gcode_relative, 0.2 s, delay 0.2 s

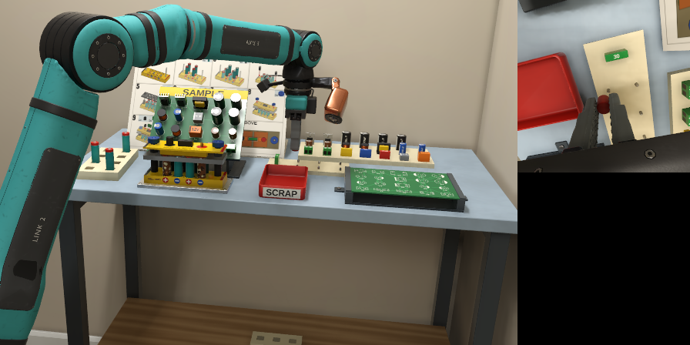R 701 -482 922, 0 0 -100, 100 -2 0, 15. Camera -696 -525 1312, 94 9 -32, 10 -99 3

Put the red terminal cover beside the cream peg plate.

G91 G1 X0.4 Y-0.2 Z-1.5 A0.0 B0.0 C0.0 S0.0
